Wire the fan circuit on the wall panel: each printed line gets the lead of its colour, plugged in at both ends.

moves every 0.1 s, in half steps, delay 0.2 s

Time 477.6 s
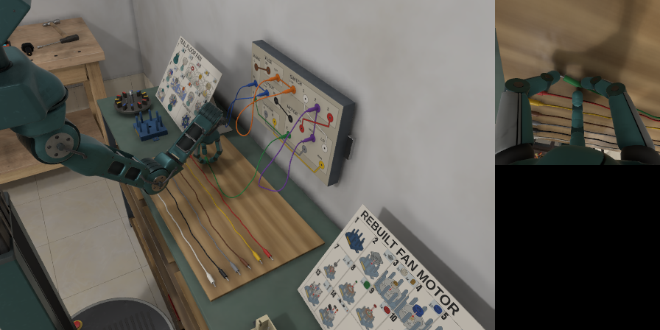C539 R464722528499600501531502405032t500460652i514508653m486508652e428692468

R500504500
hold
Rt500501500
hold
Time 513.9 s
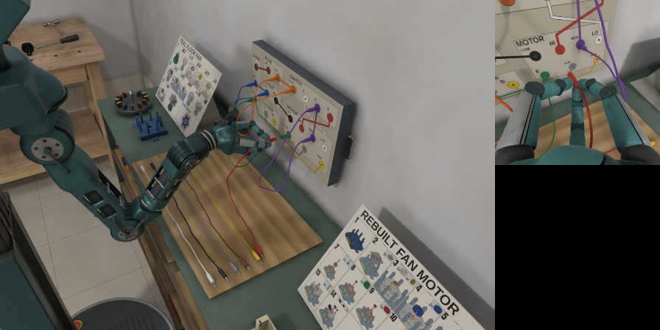C539 R514665476596526514497556417003t500483651i508504654m497502652e416708438

R520498512t500506497i484491490m511494493
Rt500504499i486492492m509495495
hold
Rt500505498
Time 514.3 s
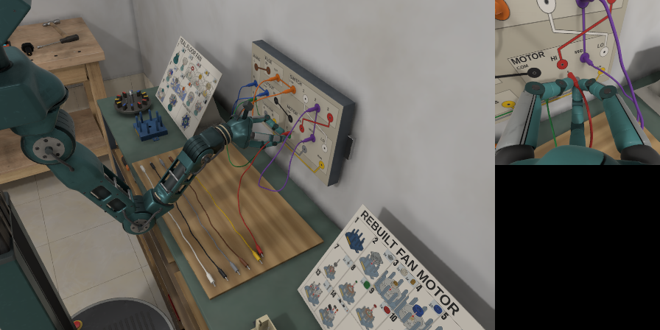C539 R523663480597523512497556417003t500483651i508504654m497502652e423705441

hold
Rm510494494
hold
hold
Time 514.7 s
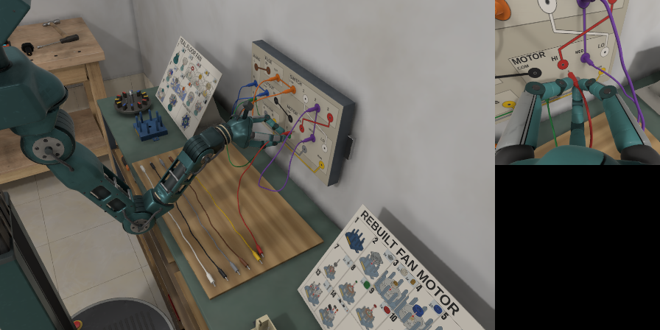C539 R523663480597523512497556417003t500483652i508505654m497502652e422705441

hold
hold
hold
Rt500500501i490494494m505497497
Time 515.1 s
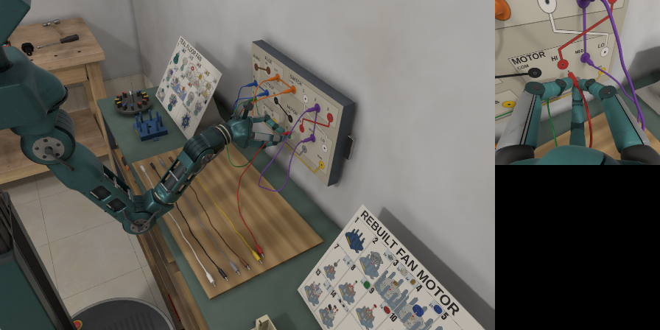C539 R523663480596523512497556417002t500483652i507504654m498501652e422705441

hold
R504498505t500500502i493496498m502499501
R515496516500500497500t500502502
R522496521t500503501
